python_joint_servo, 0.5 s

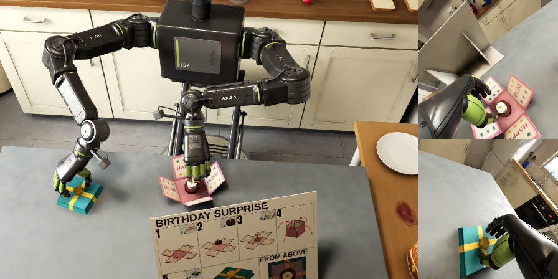R joints 108 37 -119 86 -112 78 -79, 594 -290 884, -1 0 -100, 66 -75 0, 50, tips 15 14 124, 21 79 125, 4 79 125, -12 80 122, -28 82 110. L joints 108 23 -103 106 67 -85 102, 504 54 937, 1 -1 -100, -96 -28 -1, 41, tips 15 -19 124, 21 -74 125, 4 -75 125, -13 -75 121, -28 -77 109. Torso joints 331. Base. Camera 1290 237 2030, -64 -10 -76, -17 99 1
right.servo_j([1.884, 0.654, -2.084, 1.507, -1.955, 1.359, -1.380])
right.gripper.move(0.050)
right.move_thumb(0.015, 0.014, 0.124)
right.move_index(0.021, 0.079, 0.125)
right.move_middle(0.004, 0.079, 0.125)
right.move_ring(-0.012, 0.080, 0.122)
right.move_little(-0.028, 0.082, 0.110)
left.servo_j([1.889, 0.398, -1.800, 1.858, 1.171, -1.489, 1.776])
left.gripper.move(0.041)
left.move_thumb(0.015, -0.019, 0.124)
left.move_index(0.021, -0.074, 0.125)
left.move_middle(0.004, -0.075, 0.125)
left.move_ring(-0.013, -0.075, 0.121)
left.move_little(-0.028, -0.077, 0.109)
torso.move(0.331)
base.move(0.000, 0.000, 0.000)

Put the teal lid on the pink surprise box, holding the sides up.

right.servo_j([1.867, 0.650, -2.088, 1.502, -1.966, 1.346, -1.370])
right.gripper.move(0.034)
right.move_thumb(0.015, 0.027, 0.124)
right.move_index(0.021, 0.067, 0.125)
right.move_middle(0.004, 0.067, 0.125)
right.move_ring(-0.012, 0.068, 0.122)
right.move_little(-0.028, 0.072, 0.109)
left.servo_j([1.889, 0.398, -1.801, 1.857, 1.171, -1.488, 1.776])
